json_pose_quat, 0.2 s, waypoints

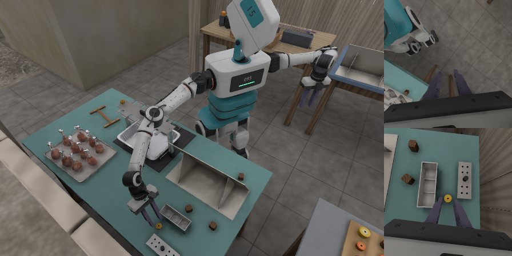R 483 -667 53, 34 15 -93, 40 -91 0, 35. L 340 270 299, 0 0 -100, 30 95 0, 38. Base. Camera 967 -701 1091, -65 30 -70, 42 91 -1
{"right": {"position": [0.483, -0.667, 0.053], "rotation": [0.038, -0.961, -0.203, -0.187], "gripper": 0.035}, "left": {"position": [0.340, 0.270, 0.299], "rotation": [0.001, -0.151, -0.988, 0.002], "gripper": 0.038}, "base": [0.000, 0.000, 0.000]}

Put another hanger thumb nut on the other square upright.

{"right": {"position": [0.483, -0.667, 0.054]}}
